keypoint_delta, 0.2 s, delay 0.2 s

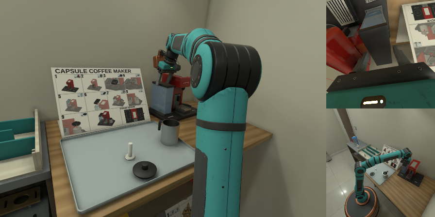R 17 191 950, -20 95 22, -74 0 -67, 68. Camera 1250, 3 34 94, 100 -9 0

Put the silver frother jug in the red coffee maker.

R505465469523506488504505492
